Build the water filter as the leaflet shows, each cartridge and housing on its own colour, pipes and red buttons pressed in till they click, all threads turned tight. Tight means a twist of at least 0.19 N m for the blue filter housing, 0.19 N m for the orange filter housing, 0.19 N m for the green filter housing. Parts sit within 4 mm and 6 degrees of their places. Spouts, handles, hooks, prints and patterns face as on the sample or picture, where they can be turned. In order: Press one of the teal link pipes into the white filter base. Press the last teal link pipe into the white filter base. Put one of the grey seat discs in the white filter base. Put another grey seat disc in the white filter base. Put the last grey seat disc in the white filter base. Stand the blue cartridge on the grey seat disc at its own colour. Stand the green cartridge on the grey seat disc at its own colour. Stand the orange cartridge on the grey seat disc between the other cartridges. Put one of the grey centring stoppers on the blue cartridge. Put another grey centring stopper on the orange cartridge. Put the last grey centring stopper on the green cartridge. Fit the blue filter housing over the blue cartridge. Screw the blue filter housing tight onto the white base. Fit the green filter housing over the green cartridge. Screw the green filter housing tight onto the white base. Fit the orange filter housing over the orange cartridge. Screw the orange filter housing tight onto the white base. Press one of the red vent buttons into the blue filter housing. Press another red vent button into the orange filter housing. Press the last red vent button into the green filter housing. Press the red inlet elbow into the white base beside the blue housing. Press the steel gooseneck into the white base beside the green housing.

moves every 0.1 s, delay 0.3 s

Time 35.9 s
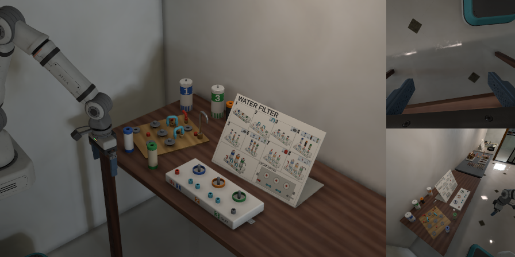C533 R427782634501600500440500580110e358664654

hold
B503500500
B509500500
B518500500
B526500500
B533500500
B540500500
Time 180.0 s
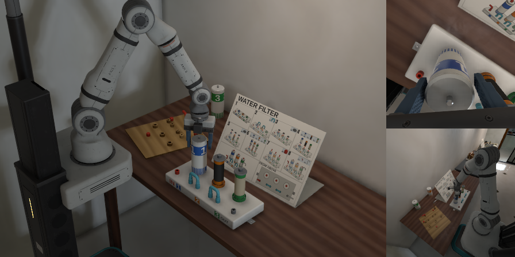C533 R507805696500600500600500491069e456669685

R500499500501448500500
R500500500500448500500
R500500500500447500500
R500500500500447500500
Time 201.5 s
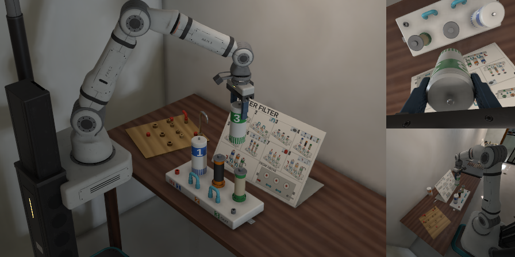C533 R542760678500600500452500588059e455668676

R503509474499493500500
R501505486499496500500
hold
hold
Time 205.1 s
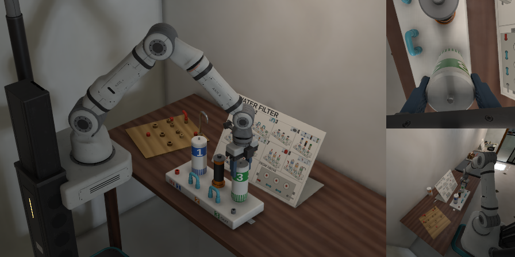C533 R543804653500600501583499556059e475682664

R503500501498551502500
R503500501498551502500
R503500502499550502500
R503500502499550502500
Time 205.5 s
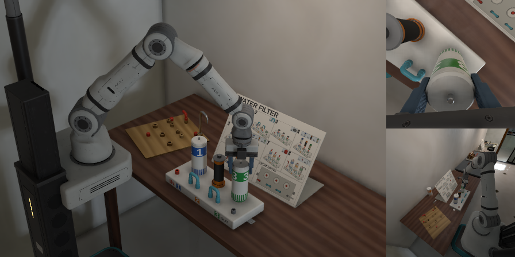C533 R543804653501600501599499484059e475682664

R503500502500550501500
R503500502500551501500
R504500501500547501500
R504500501500530501500
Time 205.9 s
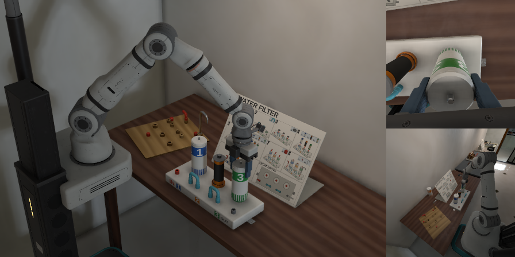C533 R543804653501600500561500421059e475682664

hold
hold
hold
R504500501500501501510
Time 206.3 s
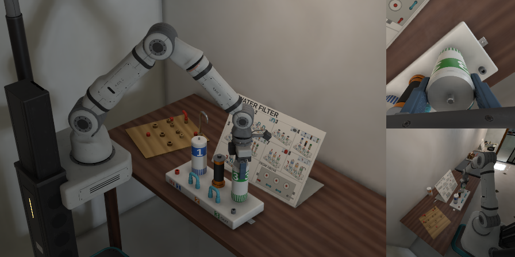C533 R543804654500600500512500401059e475682664

R504500501500499501500
R504500501500480501500
R501501501500460501500
R499500500501450500500
R499499500501449500500
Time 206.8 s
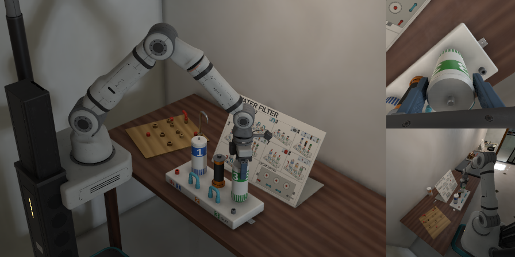C533 R544804654500600500516500401069e476682664

R500499500501449501500
R500500500500448501500
R500500500500448500500
R499500500501449500500
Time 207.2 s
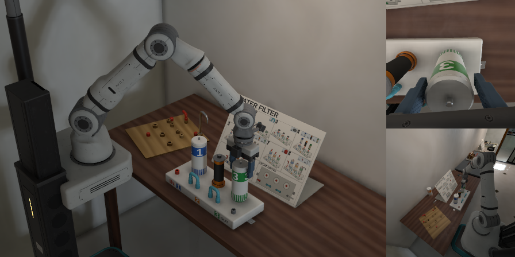C533 R544804654500600500578500437069e476683664

R499500499501449500500
R500500499501448500500
R500499500501448500500
R500499500500449500500
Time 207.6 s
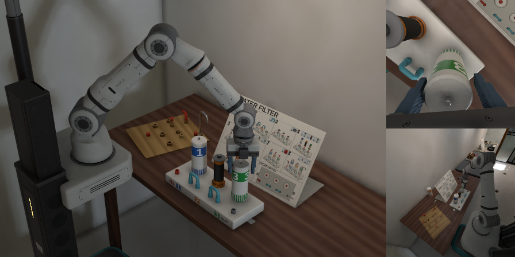C533 R544804654500600500600500510069e476683665

R500500500500449500500
R500500500501448500500
R500500500501448500500
R500500500500449500500
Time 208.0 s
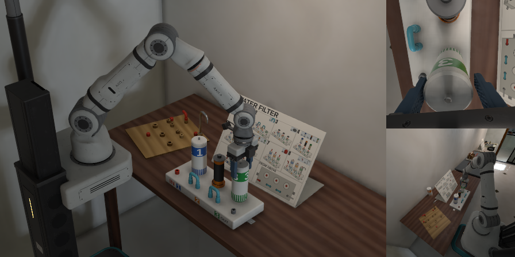C533 R544804654500600500564500577069e476682664

R500500501500449500500
R500500500500449500500
R500500500501448500500
R500500500501448500500
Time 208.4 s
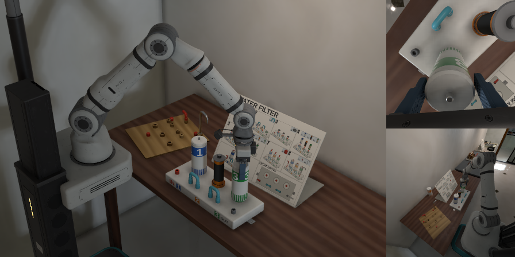C533 R544804654500600500492500600069e476683664

R500500500500449500500
R500500500500449500500
R500499500500448500500
R500499500500448500500
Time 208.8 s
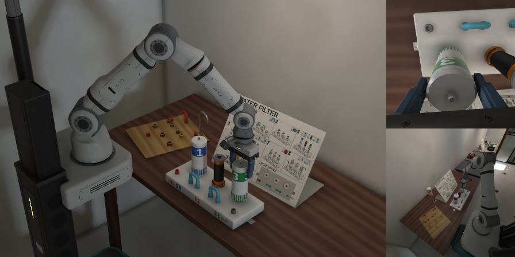C533 R544804654500600500424500565069e476683664

R500500500501449500500
R500500500501449500500
R500500499500449500500
R499500500500452500482
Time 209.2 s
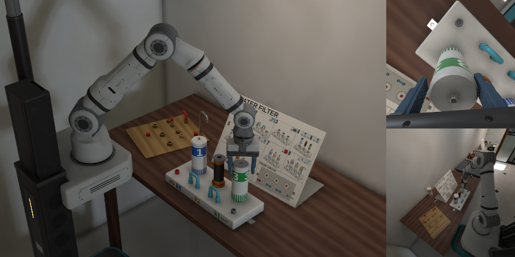C533 R544804654500600500400500493069e476683664

R499500501500469500500
R500500500500491500500
R502500500500519500500
R503500501500541500500
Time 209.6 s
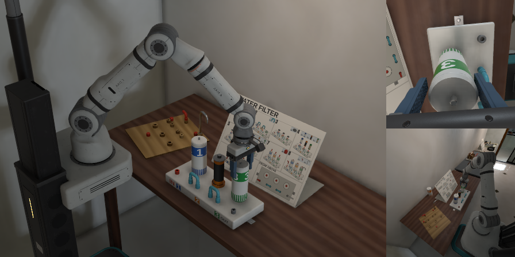C533 R544804654500600500429500430066e476683664

R503500501499550500500
R503500501499552500500
R503500501499553500490
R503500501499553500500
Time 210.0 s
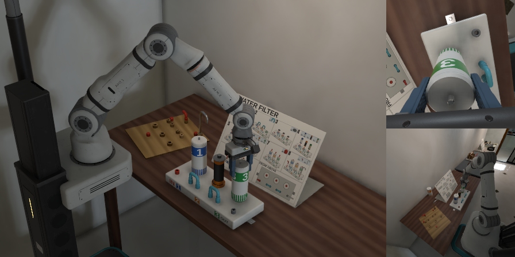C533 R543804654500600500409500458059e476682664

R503500501499553500500
R503500501499553500500
R503500501499553501500
R503500501499553501500
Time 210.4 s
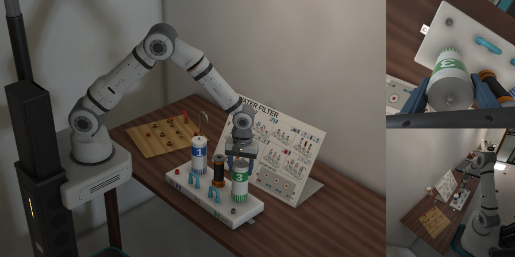C533 R543804654500600501406500533059e476682664

R503500501499553501500
R503500501499553501500
R503500501499553501500
R503500501499553500500
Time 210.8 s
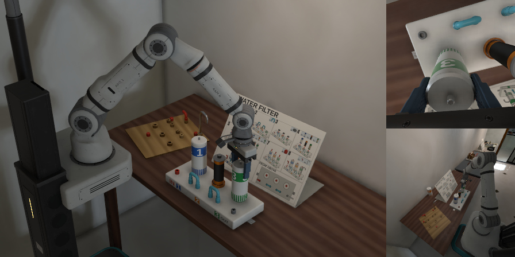C533 R543804654500600501456499590059e476682664

R503500501498553500500
R503500501498553501500
R503500501498552501500
R503500501498552501500
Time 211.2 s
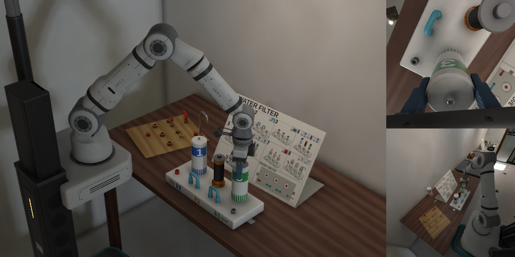C533 R543804654500600501532499595059e476682664

R503500501498553501500
R503500501498553502500
R503500501499553502500
R503500501499553502500
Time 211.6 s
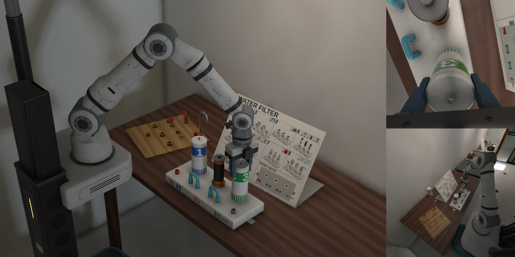C533 R543804654501600501589499546059e476682664

R503500501499553502500
R503500501499553502500
R503500501499553502500
R503500501500552501500
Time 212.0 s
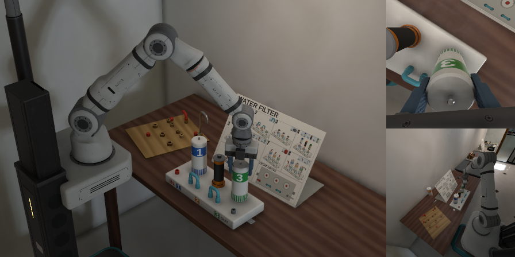C533 R543805654501600500595499470059e476682664

R503500501500552501500
R503500501500550501500
R503500501500532501500
R503499501500512501500
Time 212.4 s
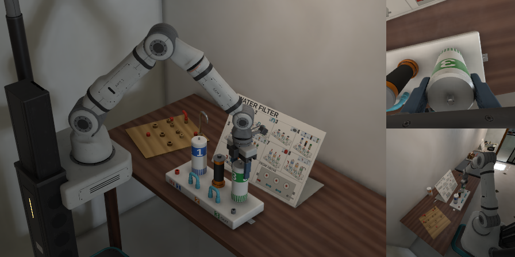C533 R543805654500600500547500412059e476683664

hold
hold
R503499501500502501510
R503499501500499501500
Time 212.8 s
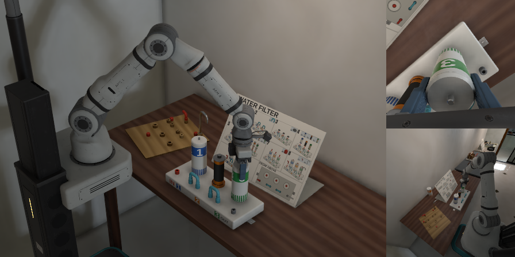C533 R543805654500600500512500401059e476683664

R503499501500481501500
R502500501500460501500
R500500500501451501500
R499500499501449500500
R499500499501449500500
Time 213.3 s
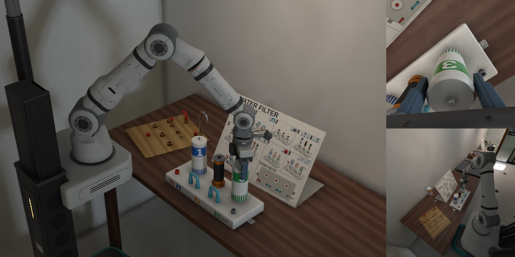C533 R544805654500600500523500403069e476683664

R500500500500448500500
R500500500500448500500
R500500500501449500500
R500499500501449501500
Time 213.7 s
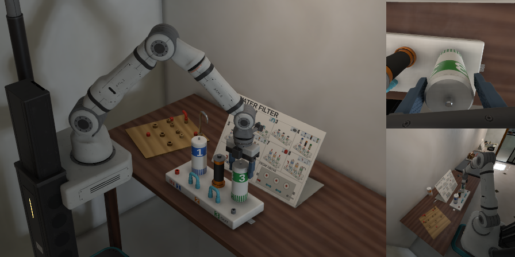C533 R544805654500600500584500445069e476683664

R500499500500448500500
R500500500500448500500
R500500500501449500500
R500500500501449501500
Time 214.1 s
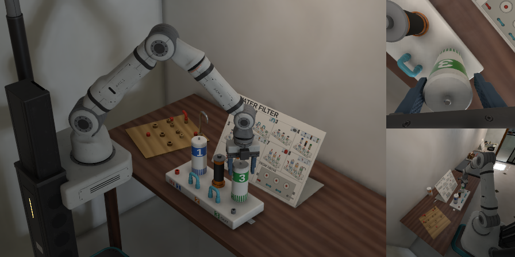C533 R544805654500600500598500519069e476683664

R500500500500449500500
R500500500500448500500
R499500500501448500500
R500500500501449500500
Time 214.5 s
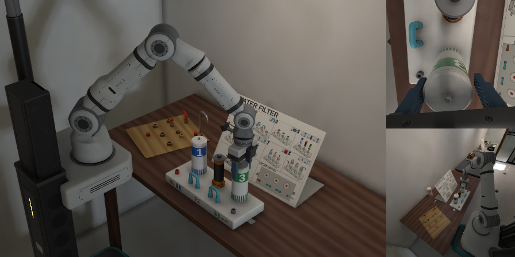C533 R544805654500600500556500583069e476683664

R500499500500449500500
R500499500500448500500
R500500500501448501500
R500500500501449501500
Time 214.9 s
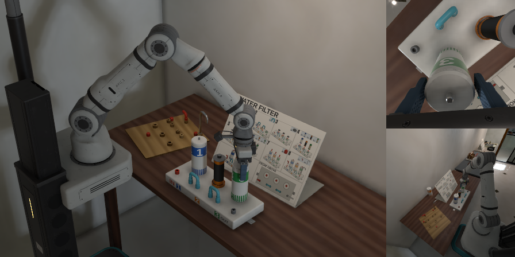C533 R544805654500600500482500598069e476683664

R500500500500449500500
R500500500500448499500
R500500500501448500500
R500500500501449500500
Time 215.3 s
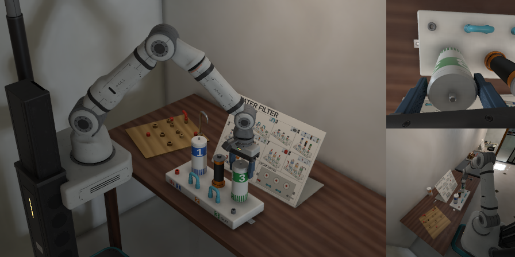C533 R544805654499600500418499558069e476683664

R500500500501449500500
R499499500500449500500
R500499500500452500482
R500500500500469500500
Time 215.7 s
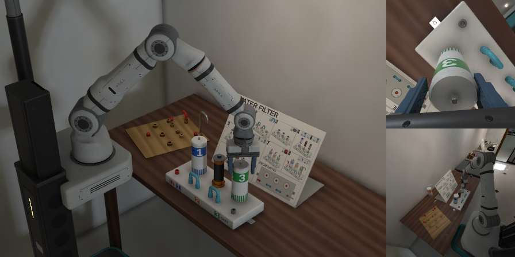C533 R544805654500600500401500484069e476683664

R500500500500491500500
R500500500500518500500
R501500501500541500500
R502500502499551500500
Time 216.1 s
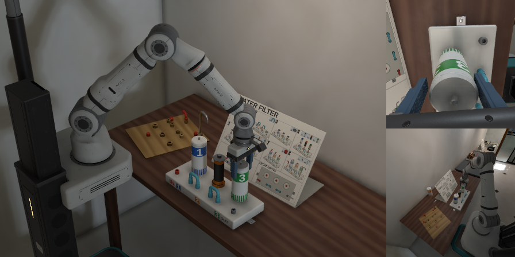C533 R544805654500600500431500428069e476683664

R502500502499553500500
R502500502499553500500
R503500502499553500490
R503500502499552500500
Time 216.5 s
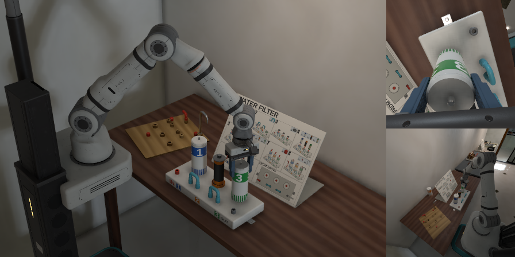C533 R543805653500600500406500467059e476683664

R503500502499552500500
R504500502499553501500
R504500502498553501500
R504500502498553501500
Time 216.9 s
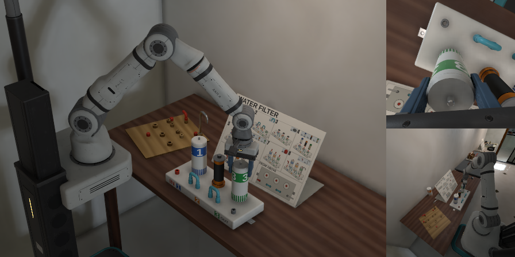C533 R543805653500600501409500542059e476683664

R504500502499553501500
R505500501499553501500
R505500501499552501500
R505500501499552501500
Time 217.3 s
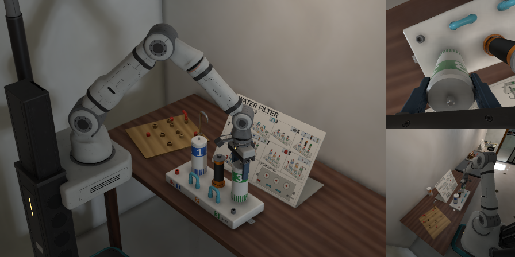C533 R543805653500600501465500594059e476683664

R505500500498553501500
R504500500498553501500
R504500500498553501500
R504500500498553501500
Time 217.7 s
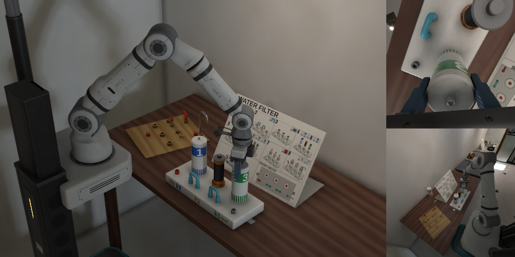C533 R543805654501600501541499591059e476683664

R504500499499552502500
R503500499499552502500
R503500499499553502500
R503500499499553502500
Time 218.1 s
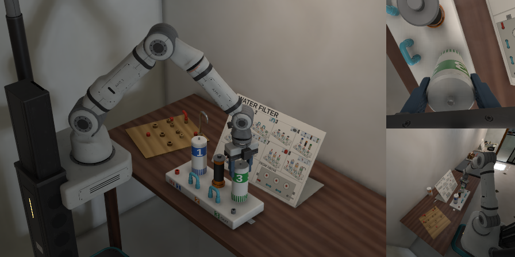C533 R543805654501600501593499536059e476683664

R502500499499552502500
R502500499499552502500
R502500500499553502500
R501500500500553502500
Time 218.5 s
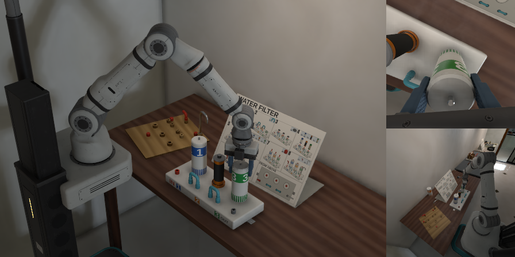C533 R543805654501600500592499461059e476683664

R501500500500549502500
R501500500500531502500
R501500501500512502500
hold
